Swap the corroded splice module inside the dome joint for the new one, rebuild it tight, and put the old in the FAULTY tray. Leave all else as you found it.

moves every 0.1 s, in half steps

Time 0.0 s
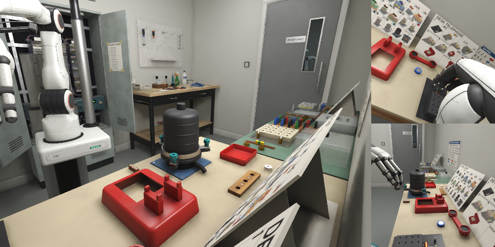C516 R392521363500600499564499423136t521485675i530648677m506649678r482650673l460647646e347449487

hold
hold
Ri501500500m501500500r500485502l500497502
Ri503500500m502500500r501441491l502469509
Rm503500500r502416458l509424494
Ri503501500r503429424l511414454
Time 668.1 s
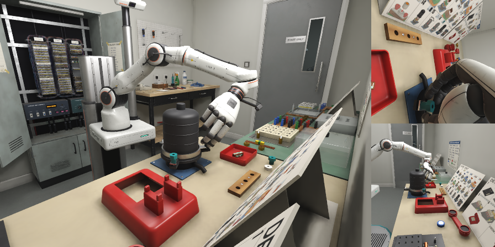C516 R522565426444582513478500402030t521541676i534592678m509593678r486557594l470555584e467484487

hold
R497480501
R500460500t500496500i500504500m500503500
R514452499498496495500
R531460497499494490500m500503500
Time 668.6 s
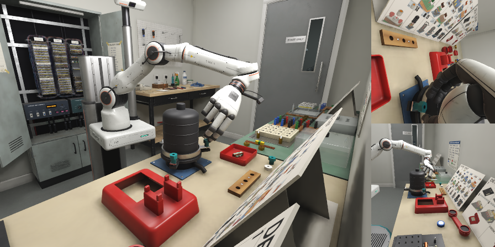C516 R525557425446583511480500402036t521538676i534595678m509595678r486557594l470556585e466483487

R561472492498490483500
R585486489496486478500
R599496490496482470500
R599504490497480464500
R598508487497478460500
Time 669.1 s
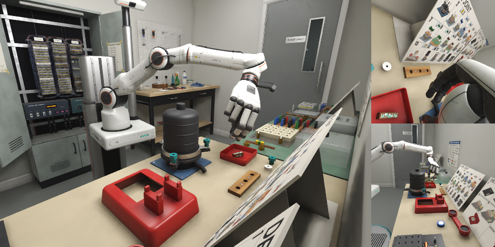C516 R547556422463593504493501400037t521537676i534596678m509596678r486557594l470556585e471489488

R601512486499476456500
R598520487501478457500
R594528487502480458500
R585538487502482462500
R569544490503484470500
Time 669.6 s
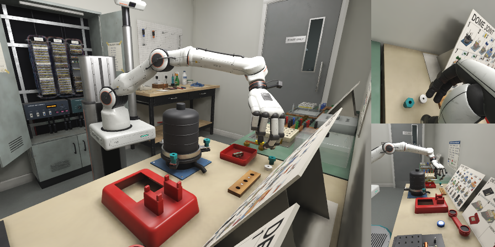C516 R577564418497600501515501401037t521537676i534596678m509596678r486557594l470556585e471490486

R547550494502488476500
R525548495501494482500
R508530498
hold
hold
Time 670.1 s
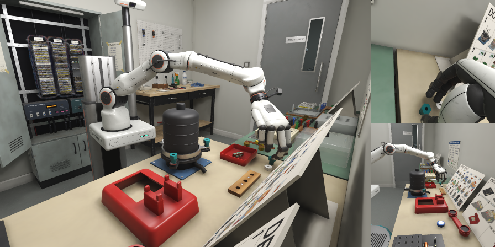C516 R583573417506600501519500402037t521537676i534596678m509596678r486557594l470556585e472492485

hold
R497514501
R497528501501498498500
R496532503
R496522500t500502500i500498500m500498500
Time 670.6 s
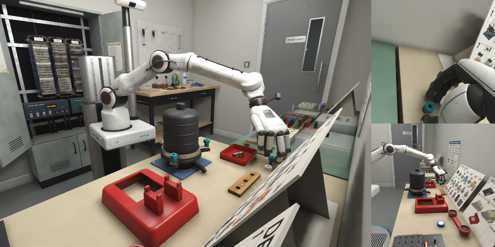C516 R583578417507600502520500402037t521537676i534596678m509596678r486557594l470556585e472492485

R497510501t500504500i500495500m500495500
R497502501
Rt500504500i500495500m500495500
Ri500495500m500495500
Rt500503500i500495500m500495500
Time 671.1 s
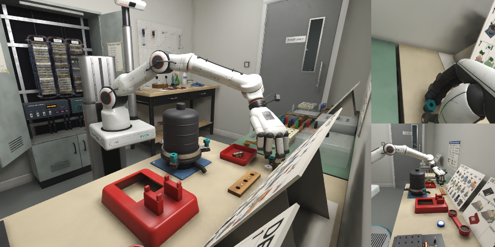C516 R583579417507600502520500402024t521543676i534588678m509588678r486557594l470556585e472493485

Rt500503500i500495500m500495500
Rt500503500i500495500m500495500
Rt500503500i500495500m500495500
Rt500499500i499500500m500495500
Rt500503499i499498499m500499499r500500499
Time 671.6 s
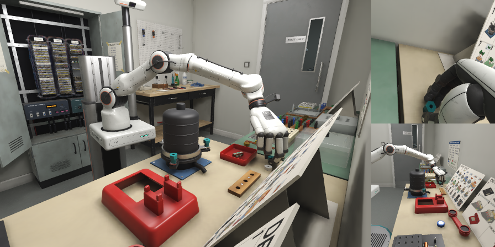C516 R583579417507600502520500402019t521543677i534584678m509582678r486557594l470556585e472493485

Rt501511497i499495498m500497498r500501497l501500497
Rt501514496i499493498m500496497r500500496
Rt501513497r500500496l501501496
Rr500500496l501501496
R497492501r500500496
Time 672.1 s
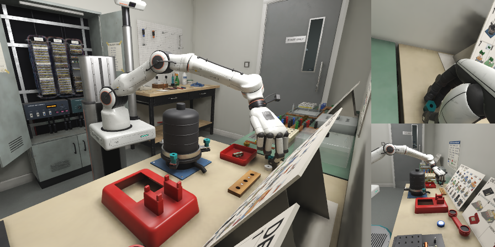C516 R583579417507600502520500402016t521546676i534584678m509583677r486557589l470557579e472493485

R497484501r500501496l500501497
R498478499r500501496l500501497
R498478499
R497486501r500501496l500501497
hold
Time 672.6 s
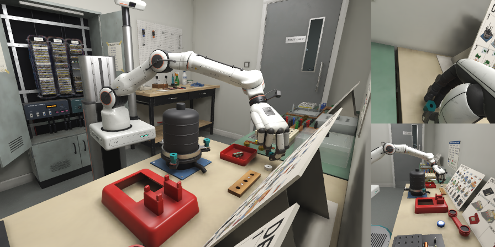C516 R583575417507600502520500402016t521546676i534584678m509583677r486558584l469558576e472492485

Rr500501496l500501497
hold
R495496502r500502498
R493482510500502500500
R490466522500504500500
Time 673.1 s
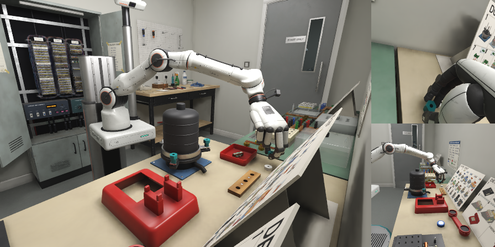C516 R582573419507600502519500402016t521546676i534584678m509583677r486560580l469559573e471491485

R483454541500506500500t502512497i499493498m499495498r499502499
R472452560500508500500
R461444581500512500500t502513497m499494498
R449436590500518500500t502514496i498491497
R442430594500522500500t502515495i498490496m500493497
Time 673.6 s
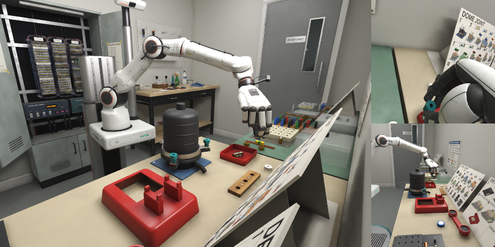C516 R573559438509600500507500400015t521546676i534584678m508582678r486561579l469559573e463476495

R436428593501524503500
R431430585501524503500i498490497
R426430578502524501500i498491497
R418426572502526501500
R410424565503528504500
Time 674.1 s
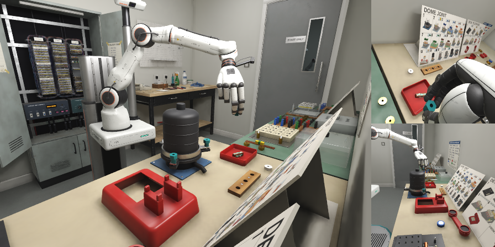C516 R554539460511599498483500401015t521546676i535583678m509582677r486561579l469559573e447462506

R405424553503526504500
R402428542501526503500
R393430529501526503500
R389434512501524503500
R381440492502522501500
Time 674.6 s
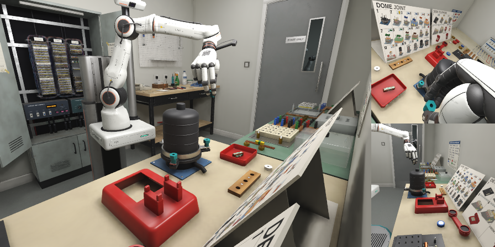C516 R526521468512599495461500408015t521546676i535583678m509582677r486561579l469559573e426452511

R378450477503520504500
R379466459503516504500
R382480445501510503500
R385502431500506504500
R395522425
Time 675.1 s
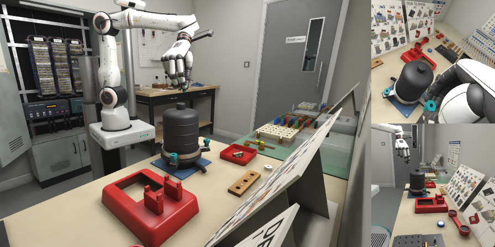C516 R495516454511599496452501412015t521546676i535583678m509582677r486561579l469559573e401448513

R406550422
R420570425
R438592434
R450608446497502501500
R469608465
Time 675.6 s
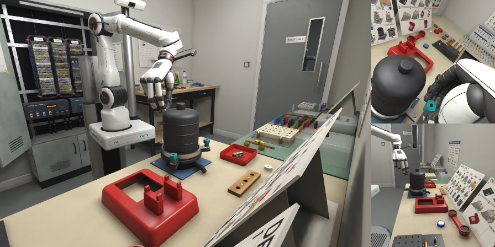C516 R478539437510599496452502412015t521546676i535583678m509582677r486561579l469559573e393449517

R479606480
R490590490
R494572494
R496540498
hold
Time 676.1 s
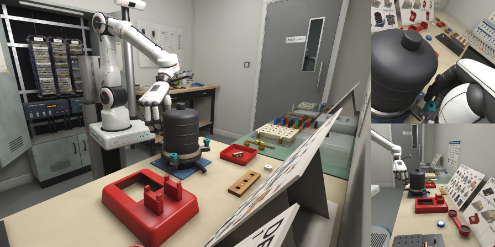C516 R476558435510599495452500412015t521546676i535583678m509582677r486561579l469559573e399448513

hold
R500508500498500504500
R502516501499500506500
R502518501
R500514500
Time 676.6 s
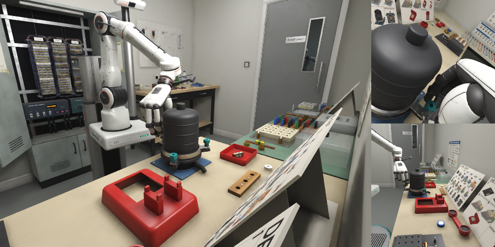C516 R476561435507600494452498412015t521546676i535583678m509582677r486561579l469559573e402448512

R497512501
R497514501
R498514499
R498512499
R498506499
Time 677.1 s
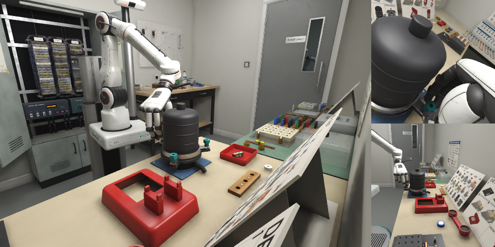C516 R476564435507600494452499412015t521546676i534583678m508581677r486561579l469559573e404448511

Rt501516496i497491497m500496498
hold
R497502501
R497502501500506500500
R497502501500536500500
R497502501499570502500t501514496m500496499
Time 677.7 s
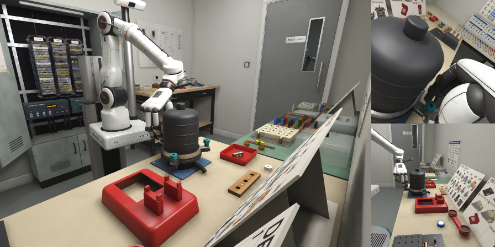C516 R476564435507600493437499422015t521546676i534583678m509582677r486561579l469559573e407449509

R499502502499588502500
R499502502501584503500t501511497i499493498m500497499
R499502502502554501500t501504499i500498499m500499499
Rt500499500i500501500m500500499
Rt501498500m500501500
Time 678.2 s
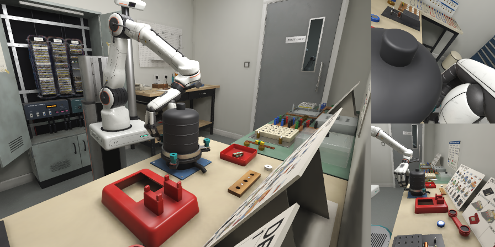C516 R476564435502600491408498460018t520544676i534585678m509583677r486561579l469559573e423452501

Rt500498500i499502500m500502500
Rt500498500i499502500m500503500
Rt500496500i500507500m500507500r500499502l500499502
R498498499i500507500m500507501r500500505l500500504
Rt501498500i500505500r500497508l501497507
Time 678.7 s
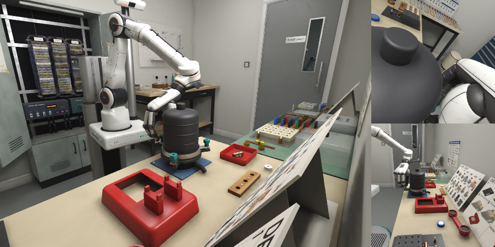C516 R476565435502600491408498460030t520540676i534592678m509590677r486561583l468559575e423452501

Rt501501501i500501500m500503501r500499504l501499504
Rr500496506l501498506
Rt500501500r500498507l501498504
R497498501498496499500l501498504
R496496503492468493500r500500503l501500502
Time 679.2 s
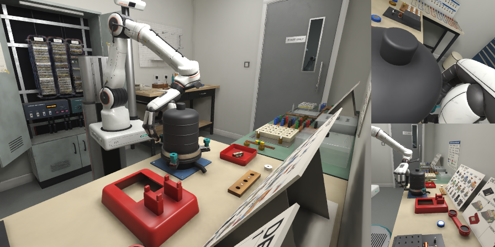C516 R477564435503599490410498456030t521541676i534592678m509592678r486557593l470555583e423452501

R496494503488438489500r500501501l501500502
R494494503487426486500
R492496502490422485500t500502500i500497500m500497500
R490498501493424487500t500504500i500495500m500495500
R491498500496430491500t500504500i500495500m500495500
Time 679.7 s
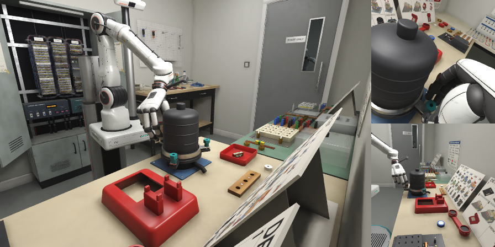C516 R476564435522597491459500409024t521543676i534589678m509588678r486557594l470555585e397448515

R494498499497456494500t500504500i500495500m500495500
Rt500504500i500494500m500495500
Ri500499500m500494500
R500498500500508500500t500502499i499497499m500498499
R501500503500538500500t501507498i499495498m500496498r500500497l500501497
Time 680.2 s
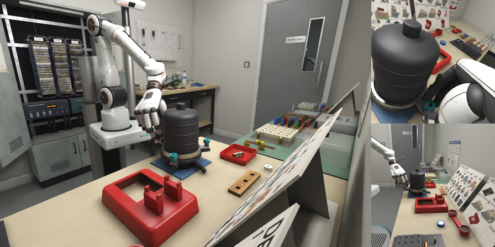C516 R476563435525597491465500406019t521546677i534586679m509585679r486557594l470555585e390449519

R503500504500570500500t501512496i499492497m500495496r500500496l501500496
R505500503499590502500t501510497i499494498m500496498r500500496l501501496
R507498504499602502500t502511497i499494498m500496498r500500496l501501496
R508498502501610503500t503513496i498494498m500495498r500500496l501501496
R507498499502612501500i498493498r500501496
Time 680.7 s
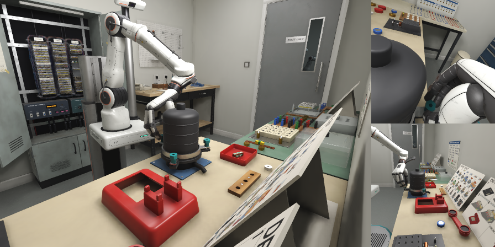C516 R477564436508596475405500470016t520547676i534586678m509584678r486557587l470557578e417450505

R505498498502586501500t501507498i499496499m500497499r500500499l500500499
R501498498500540500500t500499500i501500500m499500500r500500503l500500502
R498498499t500498500i500501500m500501500r500500503
R498498499501502498500t500498500i500501500m500502500
R496498498501476498500t500498500i500502500m501502500
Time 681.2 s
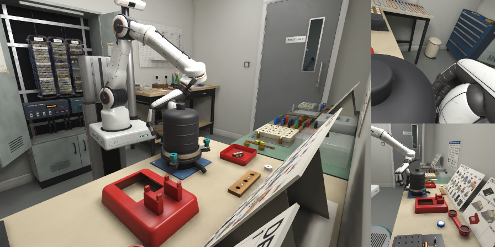C516 R477564435501597474400500497020t520545676i534587678m508586678r486557589l470557579e429454499

R492498498500430500500t500497500i500503500m500503500
R489498499500398500500i500504500m500504500
R489498499501390498500
R490498497501394498500t501504501i499494500m501500500r499500505l500499505
R492498498501402498500i499494500m501500500
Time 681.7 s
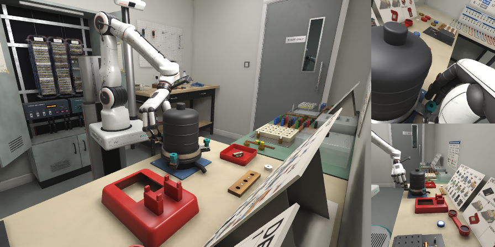C516 R476564435521597486442501418023t520544676i534588679m509590678r486557591l470556582e403448512

R494498499498414499500i500493500
R496496500498448499500t501500500i500493499m500501500r500500501
Rt501504499i500496499m499498500
Rt501510497i498494497m499495498r500500497l501500497
R500498500498510499500t501515496i498492497m499493498r500500496l501501496
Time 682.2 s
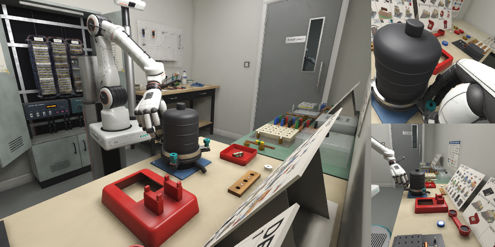C516 R476564435525597493470500404018t521547676i534586678m509588677r486557592l470556583e390449519

R499498502498540499500t501515496i498491497m500494498r500500496
R501498503500570500500r500500496l501501496
R504498502500592500500t502512496m500497498r500500496
R504498502499604502500t503513496i498491497m500496498r500501496l501501497
R506498501501608503500t504514496r500501496l500501497
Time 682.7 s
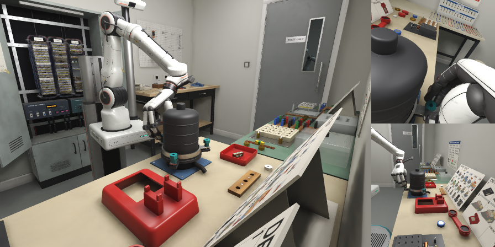C516 R477564435513596477414500450016t519547676i534584678m509586677r486558586l470557577e410449508

R506498501502610501500r500501496l500501497
R504498500502588501500t502507498i499496498m500498499r500500499l500500499
R500498500502540501500t500499500i500499500m500499500r500499502l500499502
Rt500498500i500501500m500501500
R496498500501502498500t500498500i500501500m500501500r500500502l501500502
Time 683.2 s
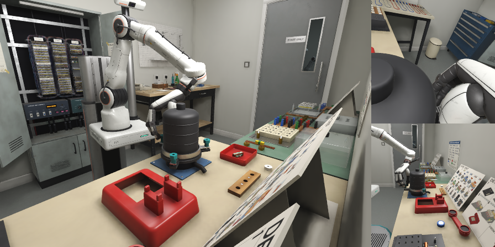C516 R477564435500597474400500497020t519545676i534586679m509587677r486557586l469557577e429454499

R496498500501478498500t500498500i500502500m500503500
R492498498500430500500t500498500i500503500m500503500
R489498499498398499500t500496500i500503500m500504500
R488498501501388498500t500497500
R489498499501392498500t502505500i499493499m500497501r500500507l500498507
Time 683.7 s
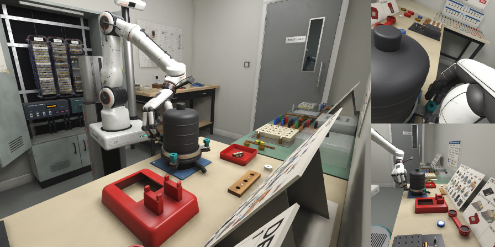C516 R477564435516597480422500437027t519542676i534589678m509592677r486558586l470557578e409449509

R492496498500404500500t502505500i499493499m500497501
R495496497498418499500i500494500m500497501
R496498500498450499500t501499500i500500499m500495500
hold
Ri499500499m500495500
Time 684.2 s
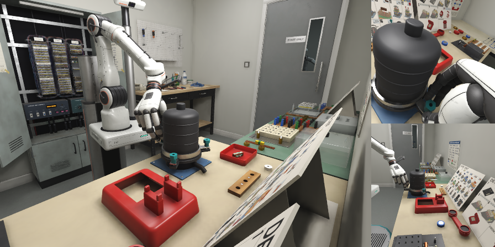C516 R476564435524597492471500404021t521544677i534587678m509586678r486558593l470555585e390449519

R500498500501508498500t500504499i499496499m500499499
R502498501500538500500t501509498i499493499m500497498r500500497l501500497
R503498504500572500500t501515496i499491498m500494497r500500496l501501496
R505500503499590502500t502515496m500494497r500500496
R507500504499602502500i498492497r499500496l501501496
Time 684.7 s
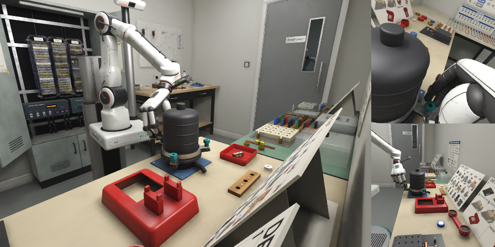C516 R476564436518597481426500433017t519546676i534584678m509585677r486558589l470556581e403448512

R508500502500610500500i498492498r499500496
R507500499500612500500t504514496r500500496l501501497
R505500498502586501500t502507498i499496499m500497499r500500499l500500499
R503500499502544501500t501500500i500500499m500499500r500500502l500500502
Rt501498500i500501499m500501500
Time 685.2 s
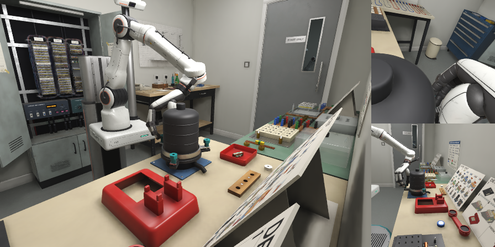C516 R477564436500597474400500498019t519546676i534586678m509586678r486557587l470557579e428454499

Rt501498500i500501500m500501500r500500502
R496500498500476500500t500498500i500502500m500502500
R492498498500432500500t500497500i500503500m500503500
R489498499501398498500t500497500i500503500m500504500
R489496499501390498500t500498500i500504500r500500501
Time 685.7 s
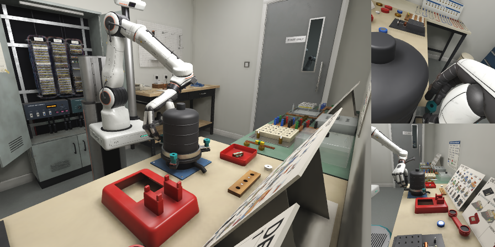C516 R477564435514597479416500446027t519542676i534589678m509590677r486557589l470557580e416450506

R491498500501394498500t502505501i500495500m500496501r500500505l500499505
R492498498501402498500t502505501i500495500m500496501
R494498499498416499500m500495500
R496496500498448499500t501500500i499497500m500494500
Ri499499500m500498500
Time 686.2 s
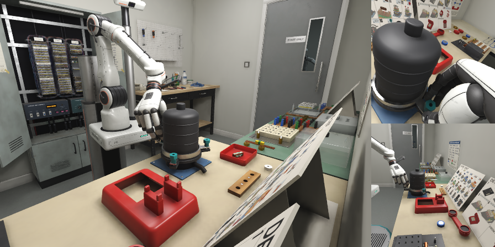C516 R476564435524597493472500404020t521545677i534587679m509585679r486557594l469556585e390449519

R500498500t501507498i499495498m500497498r500500499l501500499
Rt501513497i499492498m500495497r500500496l501500496
Rt501516496i498490497m500493497
Ri498490497m499493497r500500496l501501496
R500498500498506499500t501509498i498492498m499495498r500500496l501501496
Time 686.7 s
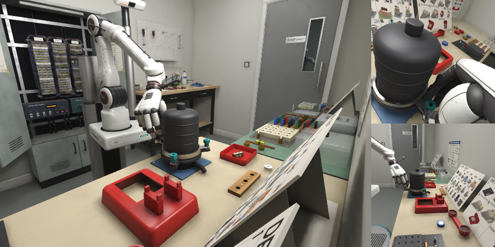C516 R476564435525597493471500404017t521548676i534587679m509585678r486557589l470557580e390449519

R502498501500536500500r500500496
R501498503500568500500r500501496l500501497
R505498503500588500500t502512497i499492497r499501496l500501497
R505498503499602502500t502514496i499492497m500495498r499501496l500501497
R508500502501608503500t503516495i499491497m500495497r499501496l500501497
